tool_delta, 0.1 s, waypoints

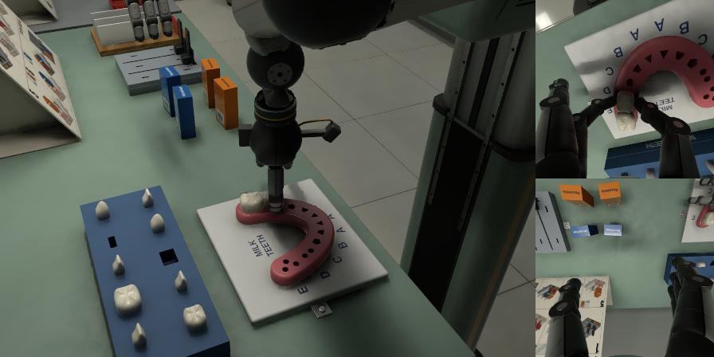R -212 328 876, 0 100 0, 43 0 -90, 126, tips 0 -75 145, 23 74 147, 0 74 147, -23 74 147. L 13 542 658, 1 100 2, 1 2 -100, 24, tips 0 22 144, 23 -84 143, 0 -19 146, -23 -88 141. Base. Camera 599, 0 61 79, 100 0 0

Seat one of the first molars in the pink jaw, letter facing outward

R500500500500500500500i500500500 L500500494500500500507t500504500i500495497m500495500r500496497 B500500500
